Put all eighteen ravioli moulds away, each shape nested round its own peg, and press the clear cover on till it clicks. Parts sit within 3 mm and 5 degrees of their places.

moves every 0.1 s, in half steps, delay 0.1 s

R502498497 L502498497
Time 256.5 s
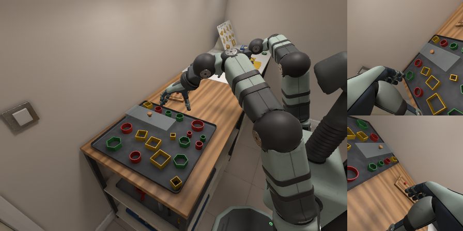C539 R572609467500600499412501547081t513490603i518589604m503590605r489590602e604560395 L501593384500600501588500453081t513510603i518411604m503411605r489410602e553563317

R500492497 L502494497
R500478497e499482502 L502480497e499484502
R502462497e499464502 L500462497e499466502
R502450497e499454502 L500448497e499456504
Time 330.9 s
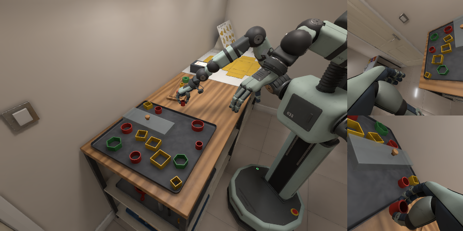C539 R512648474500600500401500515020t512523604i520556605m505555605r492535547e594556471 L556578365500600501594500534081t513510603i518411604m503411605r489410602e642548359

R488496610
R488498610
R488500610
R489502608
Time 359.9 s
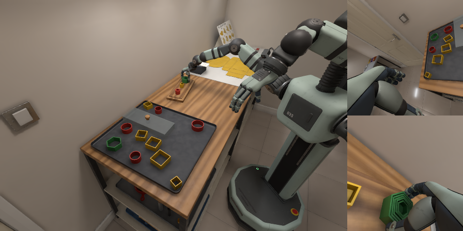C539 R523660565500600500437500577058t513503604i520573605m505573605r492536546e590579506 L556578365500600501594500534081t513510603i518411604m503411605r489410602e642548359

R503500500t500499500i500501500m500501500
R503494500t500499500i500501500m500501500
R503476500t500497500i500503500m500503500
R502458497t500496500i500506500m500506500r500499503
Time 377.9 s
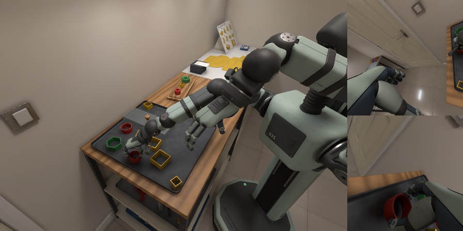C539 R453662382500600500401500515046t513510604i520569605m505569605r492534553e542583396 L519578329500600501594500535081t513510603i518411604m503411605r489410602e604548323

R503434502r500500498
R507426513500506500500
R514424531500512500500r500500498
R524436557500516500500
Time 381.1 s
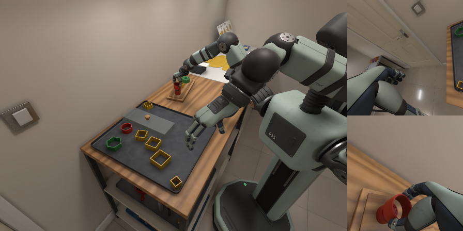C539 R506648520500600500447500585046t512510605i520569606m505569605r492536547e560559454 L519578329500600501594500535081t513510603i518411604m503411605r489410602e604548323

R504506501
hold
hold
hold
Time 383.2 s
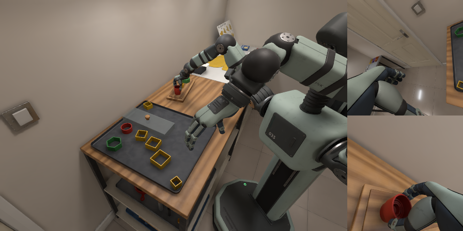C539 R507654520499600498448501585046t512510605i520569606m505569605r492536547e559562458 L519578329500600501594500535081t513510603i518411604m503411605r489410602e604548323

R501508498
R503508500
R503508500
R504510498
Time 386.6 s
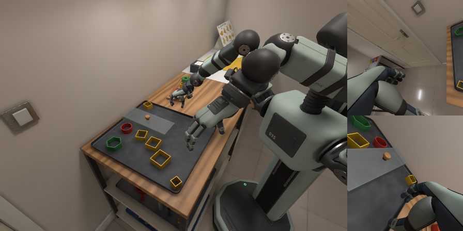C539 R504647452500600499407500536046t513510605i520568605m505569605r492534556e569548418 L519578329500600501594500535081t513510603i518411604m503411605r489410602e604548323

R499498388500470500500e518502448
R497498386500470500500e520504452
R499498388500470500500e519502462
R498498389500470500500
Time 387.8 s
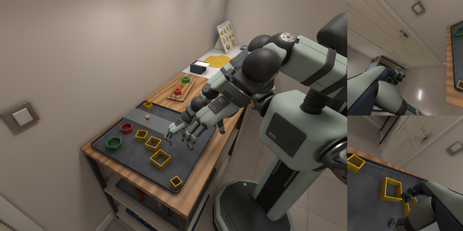C539 R502647385500600500404500474046t513510605i520568605m505569605r492534556e575549404 L519578329500600501594500535081t513510603i518411604m503411605r489410602e604548323

R499500388500470500500e469518491
R498506389500470500500e463524486
R497514394499470502500
R497530409499472502500
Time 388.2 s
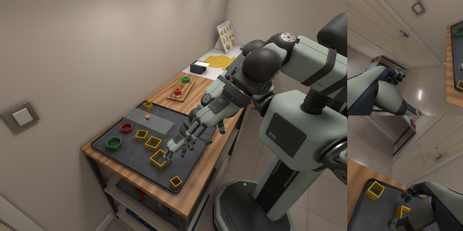C539 R501648359500600500413500451046t513510605i520568605m505569605r492534556e568554400 L519578329500600501594500535081t513510603i518411604m503411605r489410602e604548323

R501542427500476500500e452540480
R502548456500482500500e453536492
R500542480499488502500e466530494
R501524496
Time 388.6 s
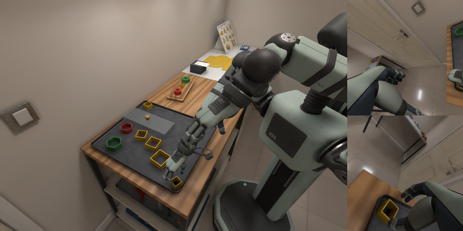C539 R500657348501600500420501440046t513510605i520568605m505569605r492534556e562559397 L519578328500600501594500535081t513510603i518411604m503411605r489410602e604548323

hold
R503498502
hold
hold
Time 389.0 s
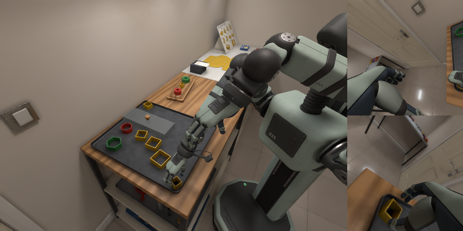C539 R501659348500600500421500439046t513510605i520568605m505569605r492534556e560561397 L519578328500600501594500535081t513510603i518411604m503411605r489410602e604548324

hold
R502500501
hold
hold
R502498501
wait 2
R502510501
R503520500500498500500t500502500i500498500m500498500
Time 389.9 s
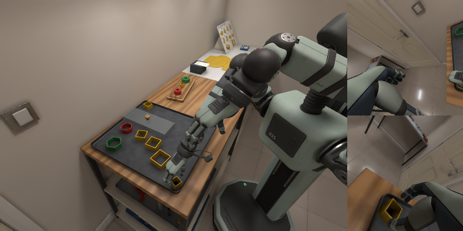C539 R500659348500600500421500439046t513510605i520568605m505569605r492534556e560562397 L519578329500600501594500535081t513510603i518411604m503411605r489410602e604548324

R503526500t500505500i500495500m500495500
R502524501i500495500m500495500
R502516501t500505500i500495500m500495500
Rt500504500i500495500m500495500
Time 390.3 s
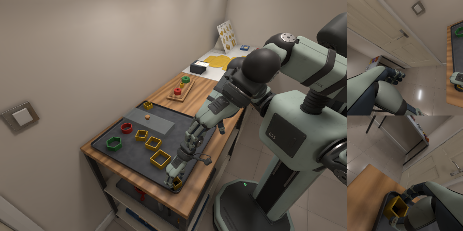C539 R500664348500600500421500438038t513514605i520564605m505564605r492534556e558564396 L519578328500600501594500535081t513510603i518411604m503411605r489410602e604548324

Rt500504500i500495500m500495500
Rt500499500i500495500m500495500
Rt500504500i500499500m500499500r500500499
Rt500509498i499498499m500498499r500500498
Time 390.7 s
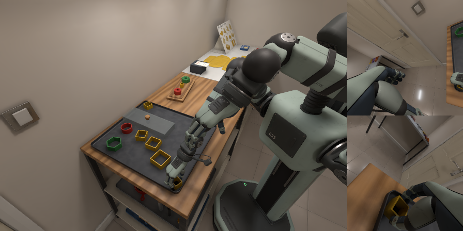C539 R501664348500600500421500438033t513514605i520560605m505560606r492534556e557564395 L519578329500600501594500535081t513510603i518411604m503411605r489410602e604548324

R502496501t501515497i499497499m500497498r500500497
R502480501t501513497m500495498
R502460501i500493499m500493498r500500498
R504442501500502500500r500500498
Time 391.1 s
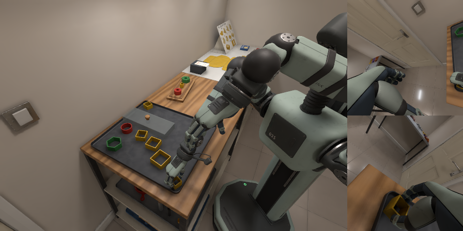C539 R500661348500600500421500438031t513518604i520561605m505561605r492534553e559562396 L519578328500600501594500535081t513510603i518411604m503411605r489410602e604548324

R504434505500506500500r500500498
R505434526500516500500r500500498
R505444552500528500500
R508462577500534500500t501512498r500500498
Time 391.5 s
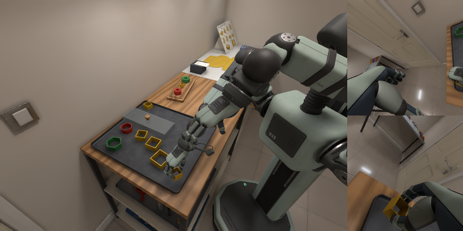C539 R501648354500600500415500447031t513517604i520560605m506560605r492534551e566555401 L519578328500600501594500535081t513510603i518411604m503411605r489410602e604548324

R509478596500538500500
R509490606500540500500
R511496607500540500500r500501498
R509498606500540500500
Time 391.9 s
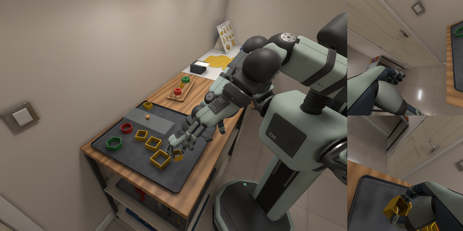C539 R502645372500600500405500470031t513517604i520560605m506560605r492534549e571550406 L519578329500600501594500535081t513510603i518411604m503411605r489410602e604548324

R509500606500540500500
R509500606500540500500
R510498604500540500500r500501499
R512498605501538498500
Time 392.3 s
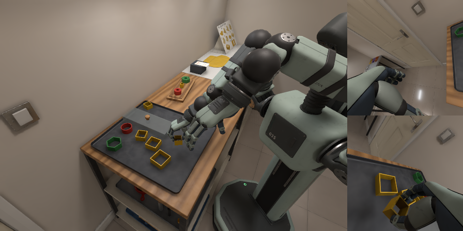C539 R504645394500600499400500498031t513517604i520560605m506560605r492535547e575547413 L519578329500600501594500535081t513510603i518411604m503411605r489410602e604548324

R512498605501538498500
R509498606502540501500
R509498606502540501500
R510498604500540500500
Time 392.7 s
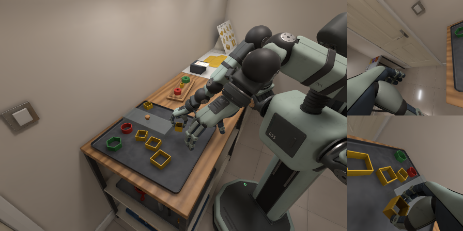C539 R505645416500600500404500526031t513517604i520560605m506560605r492536547e577545419 L519578329500600501594500535081t513510603i518411604m503411605r489410602e604548324

R510498604500540500500
R512500605500540500500
R512500605501540498500
R510498604500540500500
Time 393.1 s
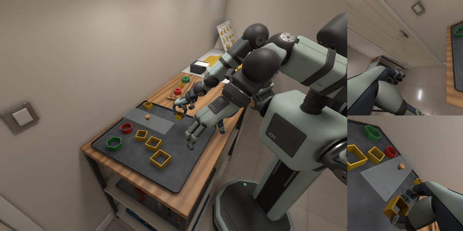C539 R507645441500600499417501556031t513517604i520560605m506560605r492536547e576544427 L519578329500600501594500535081t513510603i518411604m503411605r489410602e604548324

R510498604502538501500
R510498604502538501500
R510498604501540498500e474510500
R510498604500540500500e465514480
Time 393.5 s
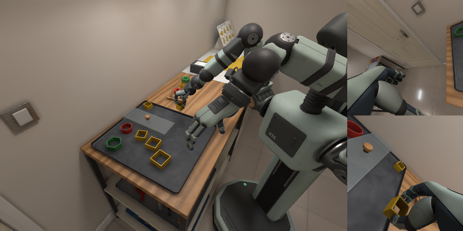C539 R509646463500600499436501577031t513517604i520560605m506560605r492536547e573546432 L519578329500600501594500535081t513510603i518411604m503411605r489410602e604548324

R510496601502540501500e465516493
R510496601502540501500e467518523
R512498605500538500500e468520538
R512498608500538500500e468522541
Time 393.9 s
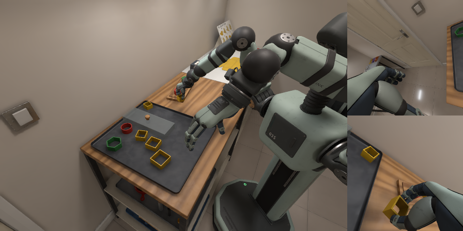C539 R510645485500600499461501592031t513517604i520560605m506560605r492536547e566549435 L519578329500600501594500535081t513510603i518411604m503411605r489410602e604548323

R512498605502540501500e467526543
R510498601502540501500
R510498601500540500500
R511496603500540500500
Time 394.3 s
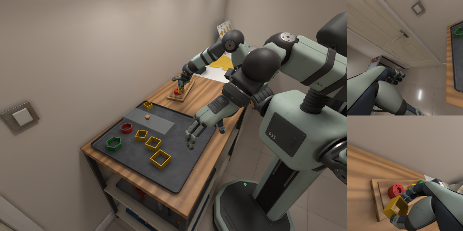C539 R512646507500600499489501599031t513517604i520560605m506560605r492536547e560555444 L519578329500600501594500535081t513510603i518411604m503411605r489410602e604548323

R513498604503538500500t502512498i499494499
R510500604502538501500
R510500601500538500500
R510504591500536500500
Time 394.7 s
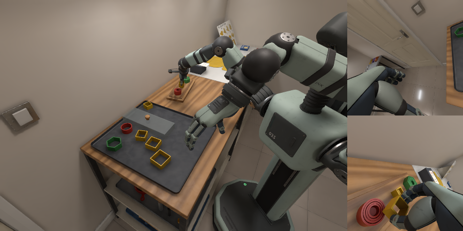C539 R514646529500600499517501599031t514517604i520560605m506560605r492536547e553565455 L519578329500600501594500535081t513510603i518411604m503411605r489410602e604548323

R510508579502532501500
R507514559502522501500
R505518539502514501500
R504512518
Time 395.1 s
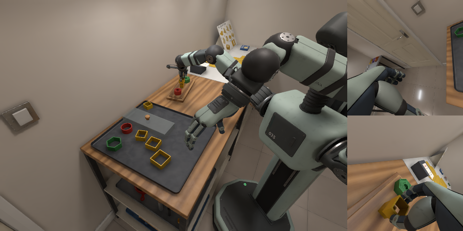C539 R515649542500600500534500594031t514517604i520560605m506560605r492536547e549577464 L519578329500600501594500535081t513510603i518411604m503411605r489410602e604548323

R504502505
hold
hold
hold
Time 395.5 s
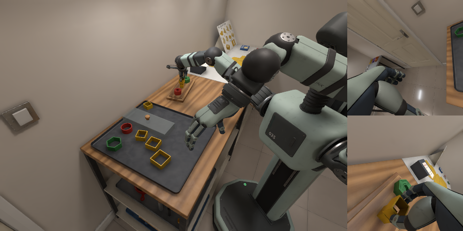C539 R515650543500600500535500594031t514517604i520560605m506560605r492536547e549577464 L519578329500600501594500535081t513510603i518411604m503411605r489410602e604548323

R501498498500502500500
R502498497500500500500
R505498494502496501500
R505498494
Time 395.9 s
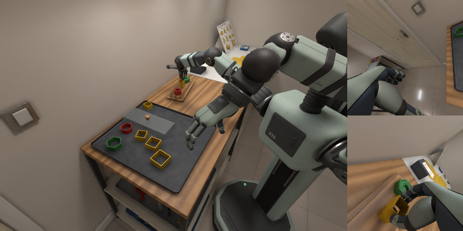C539 R515650543500600500534500594031t514517604i520560605m506560605r492536547e549577464 L518578329500600501594500535081t513510603i518411604m503411605r489410602e604548323

R505502496
R504506498
R503510500
R503510500
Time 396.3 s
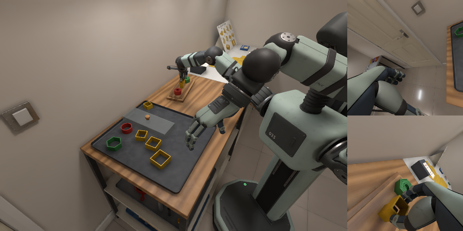C539 R515651543499600501533500594031t514517604i520560605m506560605r492536547e549577464 L519578329500600501594500535081t513510603i518411604m503411605r489410602e604548323

R504508498t500512498m499495499
R502508497
R502508497
R503510500
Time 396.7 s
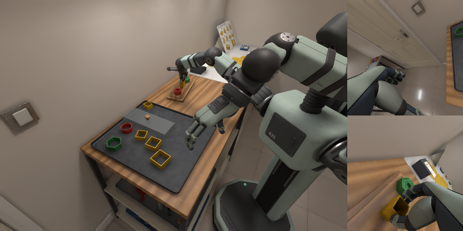C539 R515653543499600501533500594031t513517604i520560605m505560605r492536547e549578464 L519578329500600501594500535081t513510603i518411604m503411605r489410602e604548323

R503510500
R503510500
R502508497
R502510497
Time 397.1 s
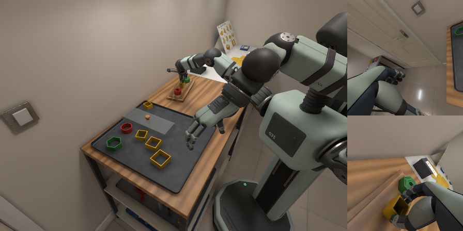C539 R515656543499600501533500594031t513517604i520560605m505560605r492536547e548579465 L519578329500600501594500535081t513510603i518411604m503411605r489410602e604548323

R504510498
R504510498
R504508498499498502500
R503506500
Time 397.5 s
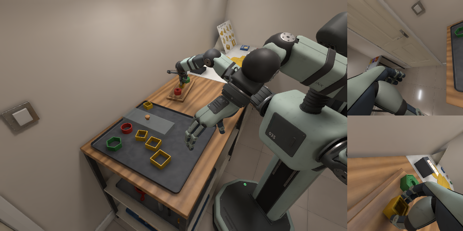C539 R515659542499600500533500594031t513517604i520560605m505560605r492536547e548580466 L519578329500600501594500535081t513510603i518411604m503411605r489410602e604548323

hold
hold
hold
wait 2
R502500497t500506499i500497499m500497499
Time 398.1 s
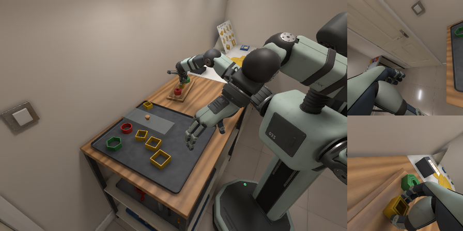C539 R515659543499600500533500595031t513517604i520560605m505560605r492536547e548580466 L519578329500600501594500535081t513510603i518411604m503411605r489410602e604548323

Rt501500500i500499500m500499500
Rt500499500i500501500m500501500
R501500498m500501500
Rt500499500i500501500m500502500
